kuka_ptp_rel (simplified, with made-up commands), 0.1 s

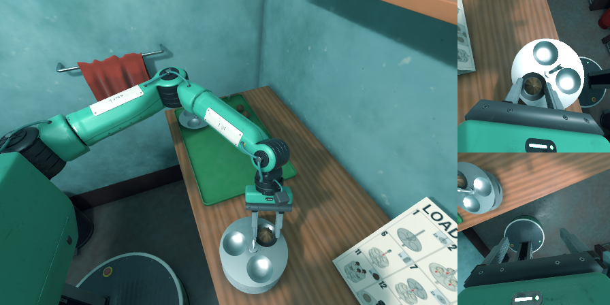R joints 124 51 -96 118 -62 98 -112, 451 -219 302, 0 0 -100, 0 -100 0, 110. L joints 96 30 -98 86 -60 64 -53, 628 26 131, -12 -51 -85, -98 21 0, 47. Torso joints 525. Base. Camera 517 -195 706, 7 66 -74, 99 -16 -4

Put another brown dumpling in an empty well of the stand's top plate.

L: PTP_REL {A1 0.37, A2 1.59, A3 0.21, A4 0.26, A5 0.09, A6 0.56, A7 0.19}
